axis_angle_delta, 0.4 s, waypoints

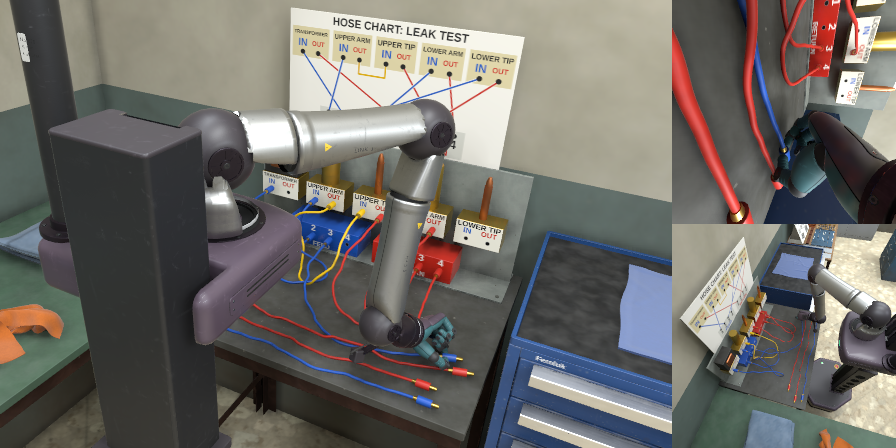R 398 -308 8, 21 -71 -67, 96 29 0, 3, tips 17 33 107, 18 59 109, 6 43 66, -9 40 58, -21 40 53. Base. Camera -553 -469 802, 80 36 -47, 44 -90 5

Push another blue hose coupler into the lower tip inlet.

position: 1.5 0.5 8.9; rotation: -0.04 0.19 0.98 9.7; gripper: 0.0; thumb: 0.2 1.1 -0.5; index: 0.2 -1.2 -0.7; middle: 0.0 0.1 -0.3; ring: -0.1 0.1 -0.2; little: 0.0 0.1 -0.1
